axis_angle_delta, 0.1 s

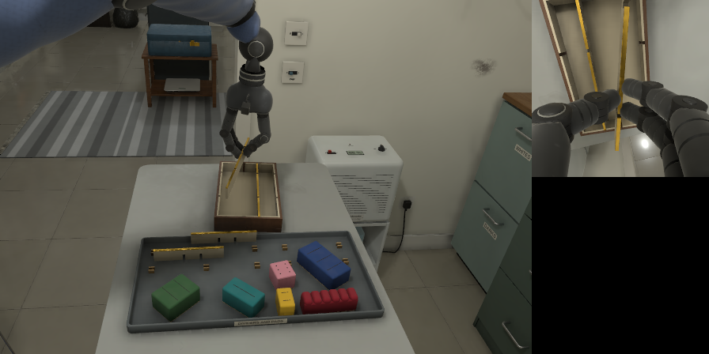R 849 117 153, -7 3 -100, -89 45 7, 0, tips 0 -11 176, 15 10 178, -15 10 177. Base. Camera 574 -820 677, 29 80 -53, 95 -31 6

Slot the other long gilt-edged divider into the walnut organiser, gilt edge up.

position: 1.4 3.3 -1.5; rotation: 0.01 -0.07 1.00 10.0; thumb: 0.0 2.6 -1.5; index: 0.0 -2.1 -1.0; middle: 0.0 -2.1 -1.0
base: 0.0 0.0 0.0
